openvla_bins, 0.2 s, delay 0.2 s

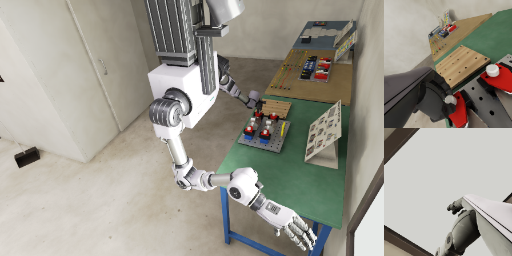R 327 347 718, 46 88 14, 62 -20 -76, 96, tips 15 -12 123, 26 105 124, 5 106 125, -16 106 122, -40 102 103. L 549 -140 1828, 13 79 60, -49 58 -65, 16, tips 14 -31 124, 22 -62 125, 5 -61 125, -12 -43 56, -28 -41 51. Base. Camera 1152, -13 -79 -60

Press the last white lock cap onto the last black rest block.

128 128 128 128 128 128 255 128 128 128 128 128 128 128 128 128 128 128 128 128 128 128 128 128 128 128 128 128 53 128 130 128 128 127 127 128 127 128 128 128 128 128 128 128 128 128 128
